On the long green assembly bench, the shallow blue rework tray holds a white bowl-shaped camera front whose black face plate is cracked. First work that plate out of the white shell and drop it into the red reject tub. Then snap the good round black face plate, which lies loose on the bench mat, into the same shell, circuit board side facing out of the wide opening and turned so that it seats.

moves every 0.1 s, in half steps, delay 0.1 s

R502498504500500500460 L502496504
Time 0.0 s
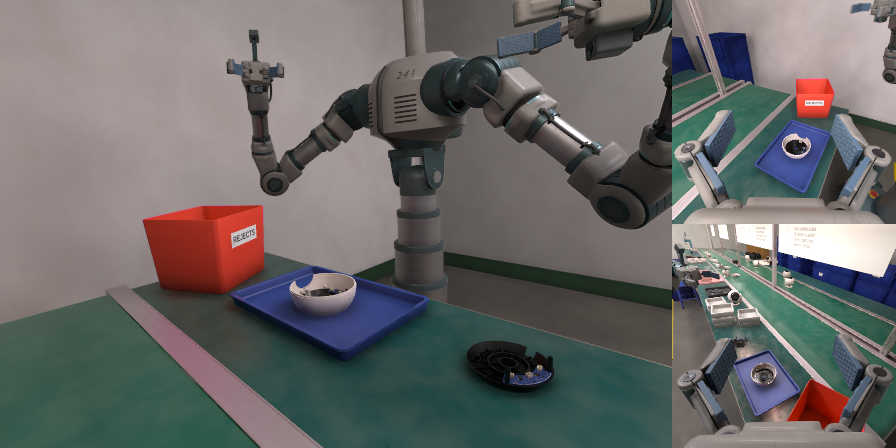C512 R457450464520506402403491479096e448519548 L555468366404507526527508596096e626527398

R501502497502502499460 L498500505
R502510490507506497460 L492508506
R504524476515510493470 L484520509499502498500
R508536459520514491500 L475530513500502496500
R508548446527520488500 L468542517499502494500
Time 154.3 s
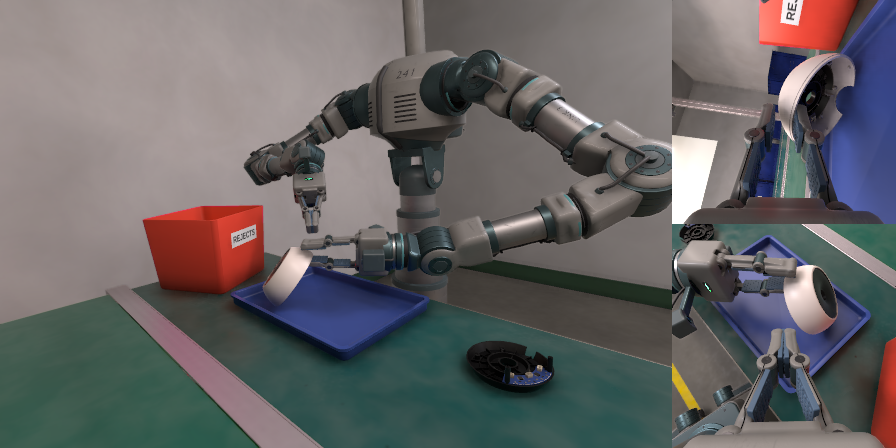C512 R486537424505562421400500494000e441509535 L487543397400498507499599512032e616518383

L516506501492498488500
L514508502494500492500e517506514
L510506502498500495500e509506509
L503502503e502504504
L502498504499500498500e498502501
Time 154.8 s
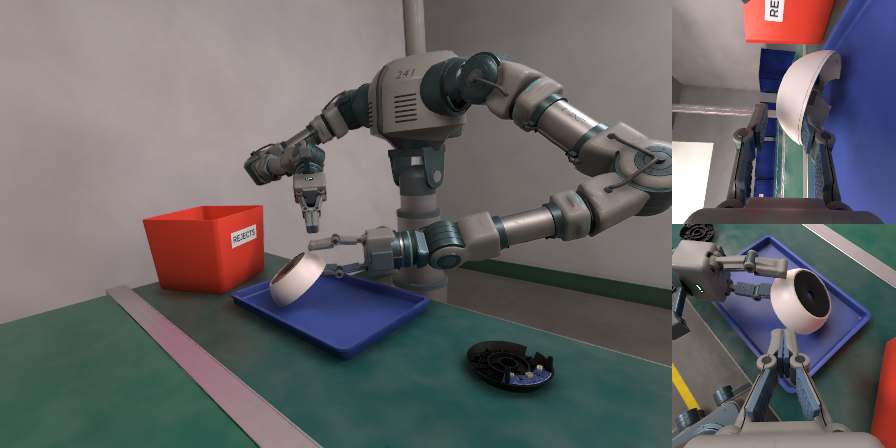C512 R486537424505562421400500494000e441509535 L490546397400506506506600508035e620519385

hold
hold
L501498502498500496522
L502498504495500494500
L500500511495502494500e514544551
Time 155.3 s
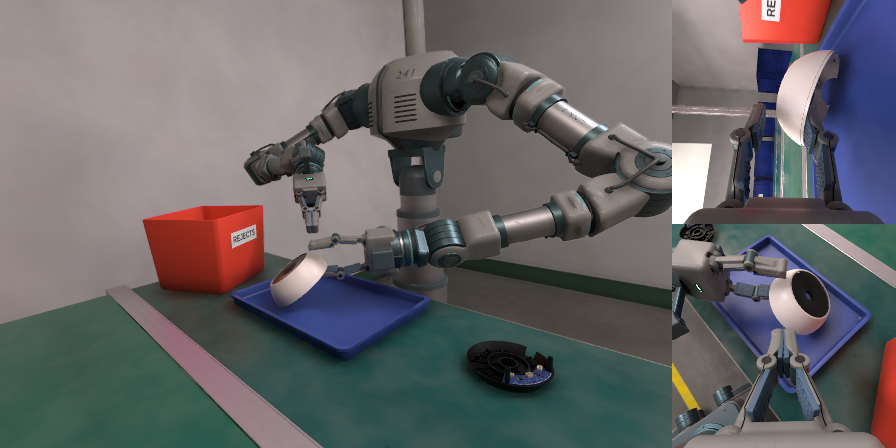C512 R486537424505562421400500494000e441509535 L490546397401508506509599506054e621520387

L507506506496500491500e520562577
L510510498496498491500e515550566
L506506499e506526537
L501500502499500498500e498510514
L501498502499500498500
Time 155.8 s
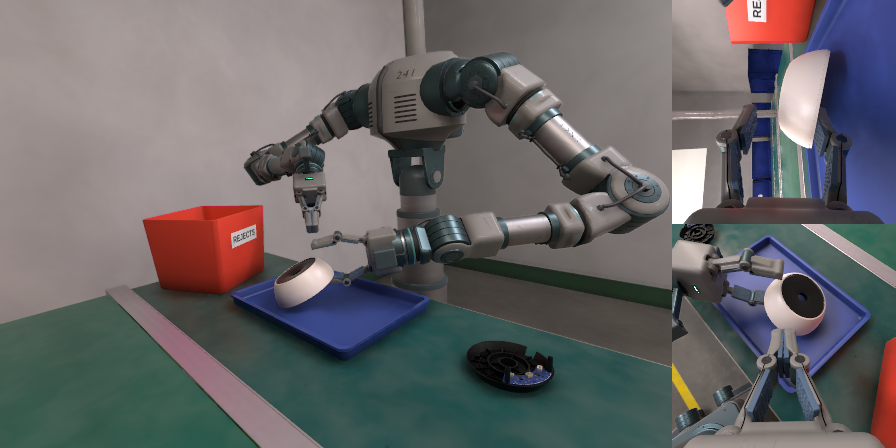C512 R486537425505562421400500494000e441509535 L491548397401514506514599503057e624530400

hold
hold
L497500503498500496521
L493504503497500493500
L495504504496500491500
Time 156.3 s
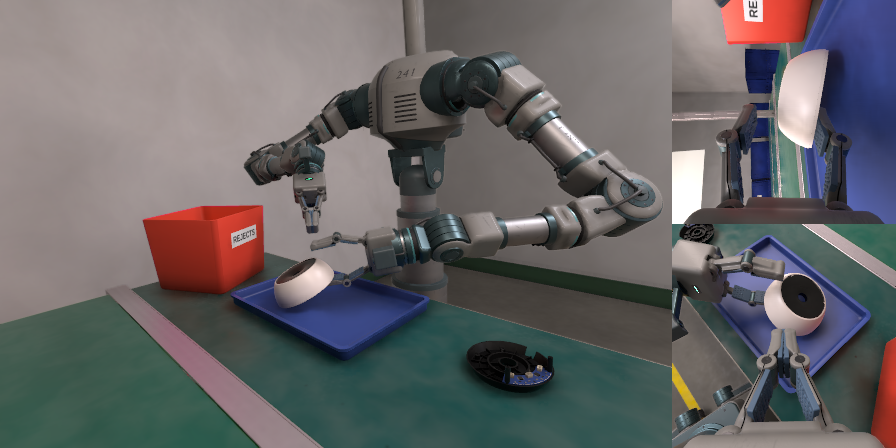C512 R486537424505562421400500494000e441509535 L491549397402517506517598502066e623533405

L497504503496500491500
L499502503
hold
L501498502
hold
L501498502500500500518
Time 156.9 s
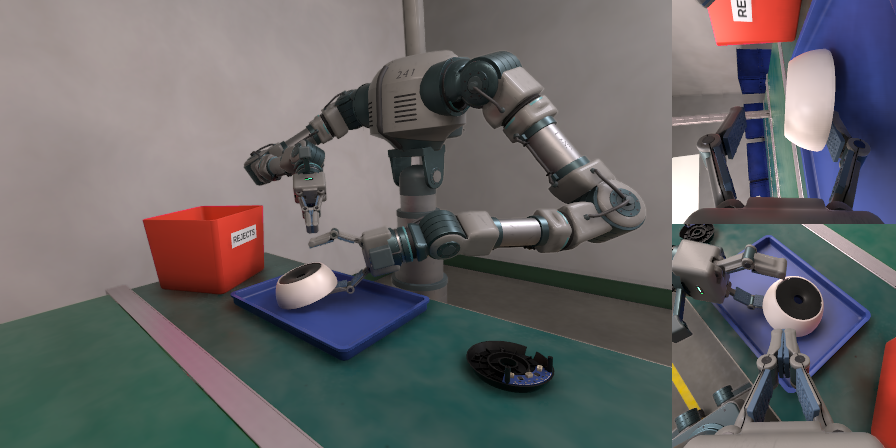C512 R486537424505562421400500494000e441509535 L491550397402521506521598500078e622536408

hold
R501498502 L501498502
R501500497 L501500502498500501500
R502504490 L501502502
R503508477498500501500 L501500502498500501500
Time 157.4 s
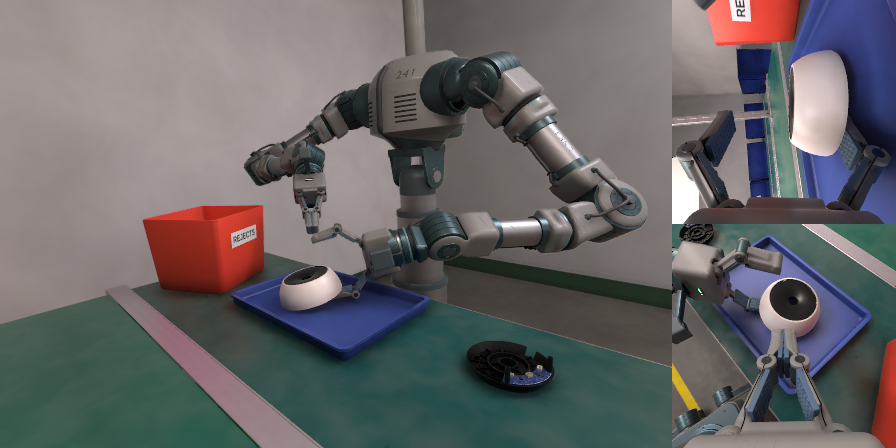C512 R486538423505562421400500494000e442510534 L491551397402521506521598500096e623535407

R503512468 L501498502
R505514463496500500500 L501498502498502501500
R505514463
R505514463
R505514463497500499500e509506467
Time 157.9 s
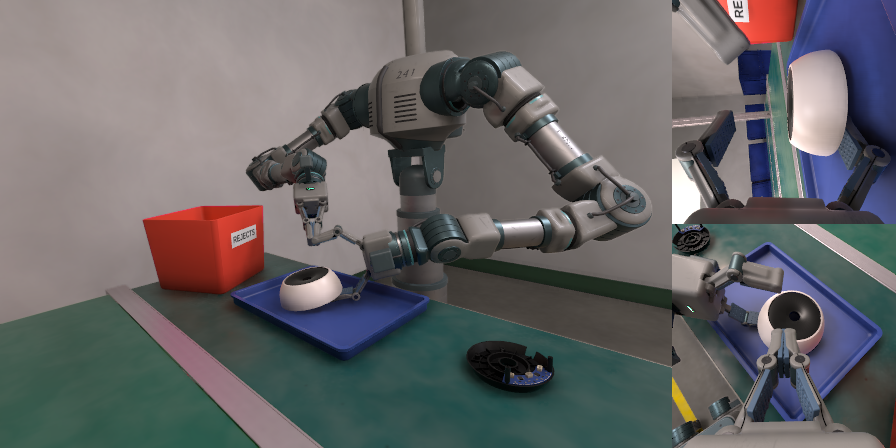C512 R487542413505560420400500494000e445514526 L491551397402521506521598499096e623534405

R503514468
R500512471
R503510477498500501500
R502510481
R501506488
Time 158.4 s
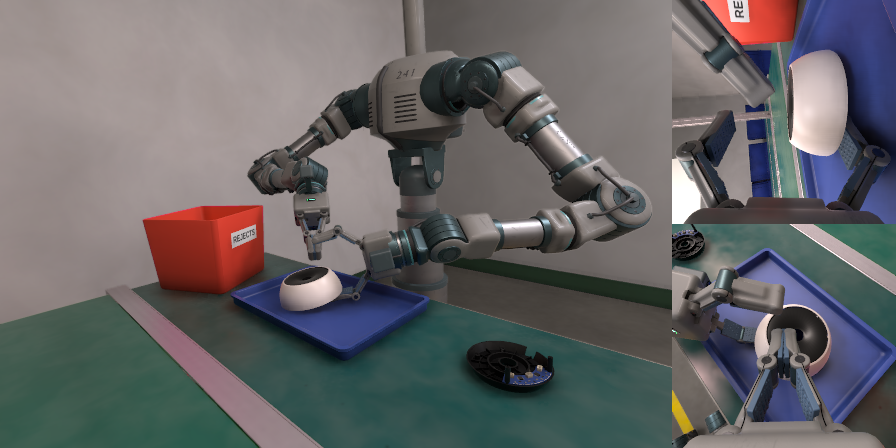C512 R488546405505559419400500494000e448515519 L491551397402521506521598499096e623535406

R499502494
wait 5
R502498504
hold
hold
hold
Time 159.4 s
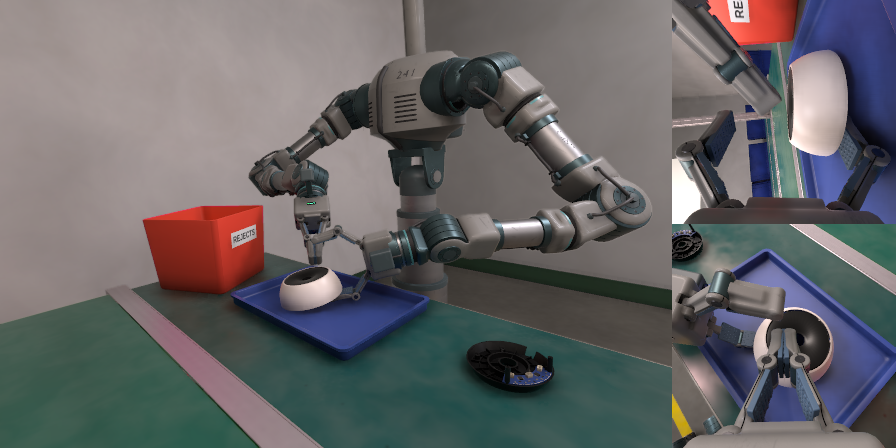C512 R488547404505559419400500494000e448516519 L491551397402521506521598499096e623535406

R503498497
R504498489
R507500481
R507502477
R507504477
R505504482
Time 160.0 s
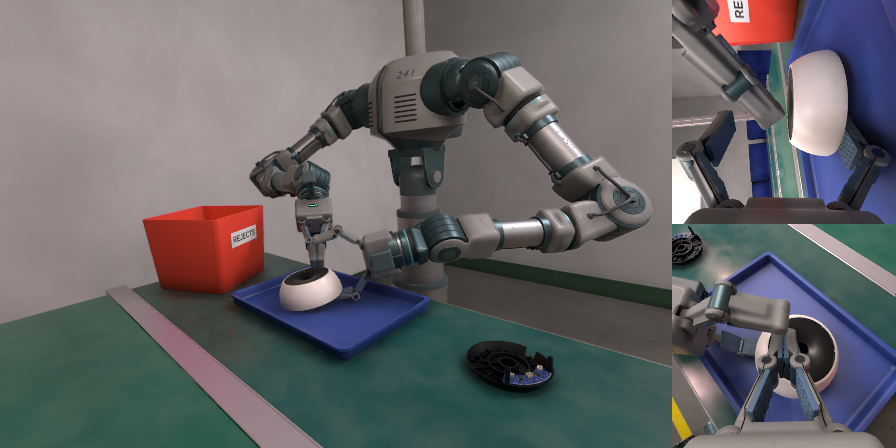C512 R489548399505559419400500494000e451517514 L491551397402521506521598499096e623535406

R502506490
R502506495
R500508500
R500508500
R498512501e501500497
